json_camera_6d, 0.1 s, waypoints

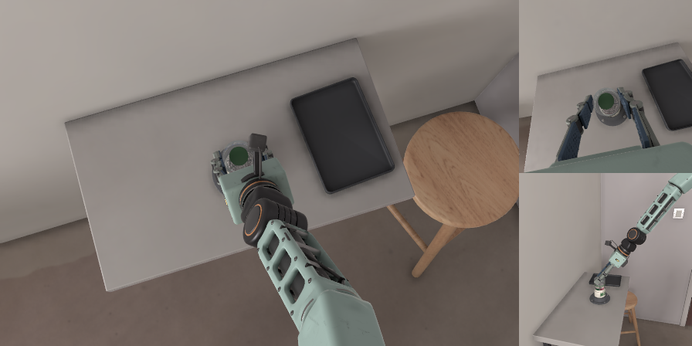R -35 -30 1138, -20 -37 91, 94 -33 7, 55. Camera 1226, 0 -24 -97
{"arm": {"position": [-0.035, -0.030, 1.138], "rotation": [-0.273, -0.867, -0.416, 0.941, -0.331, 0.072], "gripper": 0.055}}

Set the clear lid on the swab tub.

{"arm": {"position": [-0.036, -0.027, 1.156], "rotation": [-0.268, -0.866, -0.422, 0.940, -0.330, 0.081], "gripper": 0.053}}
